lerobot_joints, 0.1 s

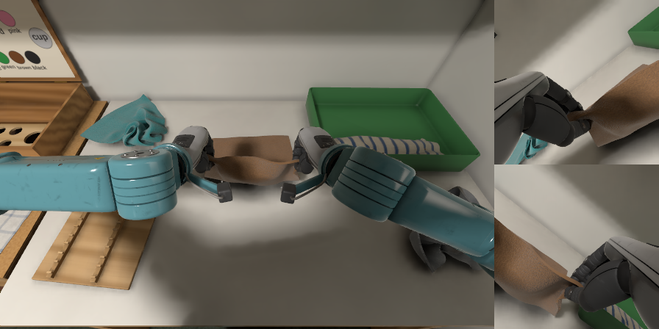R joints 50 35 -57 136 9 -95 69, 474 -106 135, 27 11 -96, 96 0 27, 0, tips 15 43 122, 18 58 125, 4 54 123. L joints 75 36 -83 134 16 -94 91, 475 83 135, 28 -11 -96, -96 0 -28, 0, tips 18 -44 122, 21 -58 125, 4 -57 124. Torso joints 251. Base. Head 0 52. Camera 166 0 519, 62 0 -78, 0 -100 0
{"right_j1.pos": 50.3, "right_j2.pos": 34.9, "right_j3.pos": -57.1, "right_j4.pos": 136.5, "right_j5.pos": 9.0, "right_j6.pos": -95.3, "right_j7.pos": 68.6, "right_grip.pos": 0, "right_thumb_x.pos": 14.8, "right_thumb_y.pos": 42.7, "right_thumb_z.pos": 122.5, "right_index_x.pos": 18.0, "right_index_y.pos": 58.4, "right_index_z.pos": 125.4, "right_middle_x.pos": 4.3, "right_middle_y.pos": 54.1, "right_middle_z.pos": 123.5, "left_j1.pos": 75.4, "left_j2.pos": 36.4, "left_j3.pos": -83.5, "left_j4.pos": 134.1, "left_j5.pos": 16.3, "left_j6.pos": -93.8, "left_j7.pos": 90.7, "left_grip.pos": 0, "left_thumb_x.pos": 17.8, "left_thumb_y.pos": -44.2, "left_thumb_z.pos": 122.1, "left_index_x.pos": 21.4, "left_index_y.pos": -57.7, "left_index_z.pos": 124.9, "left_middle_x.pos": 4.4, "left_middle_y.pos": -56.5, "left_middle_z.pos": 123.8, "t1.pos": 251.5, "forward.pos": 0.0, "left.pos": 0.0, "turn_left.pos": 0.0, "pan.pos": 0.0, "tilt.pos": 51.6}

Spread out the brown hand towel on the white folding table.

{"right_j1.pos": 47.3, "right_j2.pos": 35.4, "right_j3.pos": -59.1, "right_j4.pos": 138.5, "right_j5.pos": 6.8, "right_j6.pos": -96.5, "right_j7.pos": 69.7, "right_grip.pos": 0, "right_thumb_x.pos": 17.7, "right_thumb_y.pos": 61.7, "right_thumb_z.pos": 114.1, "right_index_x.pos": 19.4, "right_index_y.pos": 39.6, "right_index_z.pos": 117.7, "right_middle_x.pos": 4.3, "right_middle_y.pos": 49.9, "right_middle_z.pos": 121.3, "left_j1.pos": 73.3, "left_j2.pos": 36.5, "left_j3.pos": -85.9, "left_j4.pos": 136.1, "left_j5.pos": 15.2, "left_j6.pos": -95.2, "left_j7.pos": 93.0, "left_grip.pos": 0, "left_thumb_x.pos": 17.9, "left_thumb_y.pos": -62.5, "left_thumb_z.pos": 113.0, "left_index_x.pos": 20.1, "left_index_y.pos": -41.9, "left_index_z.pos": 118.0, "left_middle_x.pos": 4.1, "left_middle_y.pos": -52.2, "left_middle_z.pos": 121.4, "t1.pos": 250.2, "forward.pos": 0.1, "left.pos": -0.2, "turn_left.pos": 0.0, "pan.pos": 0.0, "tilt.pos": 51.6}
